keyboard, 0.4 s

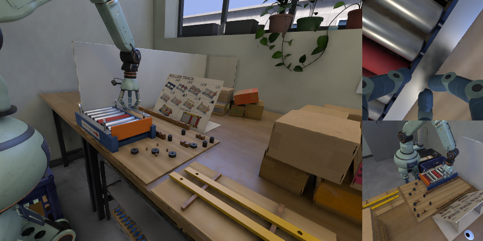R -254 250 844, -5 100 -5, 67 7 74, 18, tips 0 -23 147, 10 10 143, -10 10 144. Base. Camera 1108, 2 34 94, 100 -6 0

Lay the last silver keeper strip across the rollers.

> f6 s1 x15
